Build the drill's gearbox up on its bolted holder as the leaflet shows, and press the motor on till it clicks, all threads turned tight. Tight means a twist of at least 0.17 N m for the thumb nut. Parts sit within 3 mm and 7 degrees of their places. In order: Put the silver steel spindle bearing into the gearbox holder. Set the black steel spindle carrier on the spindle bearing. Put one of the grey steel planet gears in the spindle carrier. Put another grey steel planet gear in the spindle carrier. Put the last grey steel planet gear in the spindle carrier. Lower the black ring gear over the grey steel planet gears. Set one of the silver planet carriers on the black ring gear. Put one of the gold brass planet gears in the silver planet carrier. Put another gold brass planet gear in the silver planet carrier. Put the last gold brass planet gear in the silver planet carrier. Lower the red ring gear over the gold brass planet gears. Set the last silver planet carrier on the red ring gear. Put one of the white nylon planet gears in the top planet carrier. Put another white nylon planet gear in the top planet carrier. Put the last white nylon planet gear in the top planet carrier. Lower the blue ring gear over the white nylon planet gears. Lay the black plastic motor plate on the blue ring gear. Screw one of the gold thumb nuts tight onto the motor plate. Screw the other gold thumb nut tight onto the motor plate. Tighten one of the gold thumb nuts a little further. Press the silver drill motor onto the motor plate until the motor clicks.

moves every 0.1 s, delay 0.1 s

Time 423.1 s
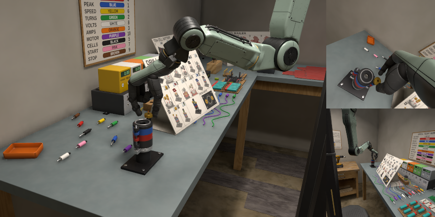C520 R487573445501600500409501541018t512526650i521576650m508552590r487549579e592533474

R524502514t502503499
R521503537
R504504536t499499500i499498500
R486502517i500492499
R476498486i500498500
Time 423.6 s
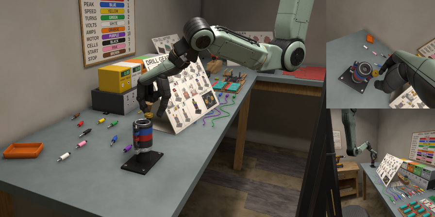C520 R494574451500600500409500541010t520536649i521578650m508552590r487549579e600534478

R478497463
R496497464
R514497482t510511499
R524501514t502504499
R522503537t500501500
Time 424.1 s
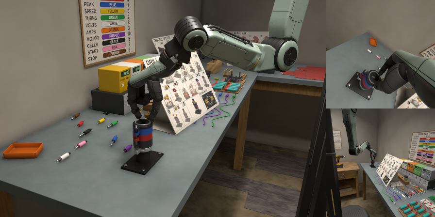C520 R490573440500600501409500541010t520535649i521577650m508552590r487549579e593533473

R505504536
R486503517i500492498
R475499486i500499500
R478497463
R496496465
